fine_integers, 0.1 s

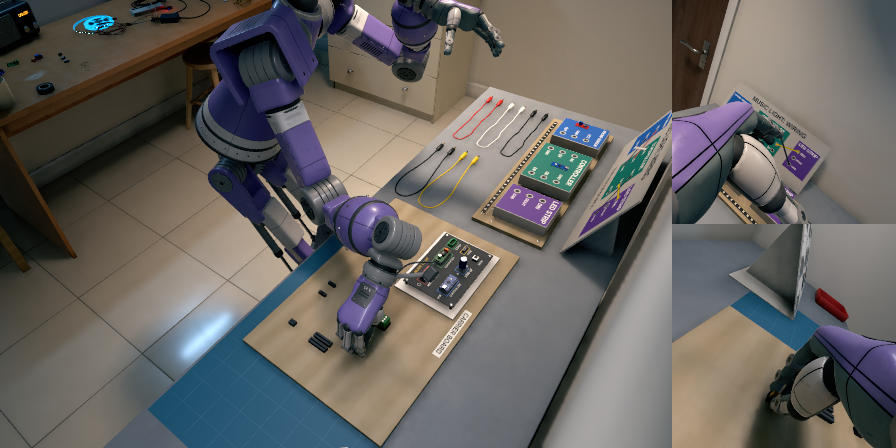R 356 -591 34, -5 -11 -99, -41 -90 12, 3, tips 15 37 125, 24 54 126, 6 55 126, -10 41 66. L 475 2 364, 34 -81 -48, -92 -38 0, 96, tips 15 12 123, 21 -106 124, 4 -106 125, -13 -107 122. Base. Camera 477 -1101 864, -21 69 -70, 96 26 -4
35633,-59140,3380,29592,-6389,-373,263,1509,3685,12490,2414,5442,12638,649,5454,12633,-979,4057,6585,47509,245,36385,19162,-12746,11336,9600,1502,1198,12309,2111,-10564,12424,395,-10618,12530,-1256,-10691,12154,0,0,0

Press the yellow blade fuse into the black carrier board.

35569,-59061,4130,29601,-6388,-378,0,1709,5435,11739,2215,4598,12240,599,4707,12134,-978,4057,6489,47509,240,36400,19162,-12746,11335,9600,1501,1196,12309,2112,-10563,12425,395,-10616,12531,-1257,-10692,12153,1,1,1
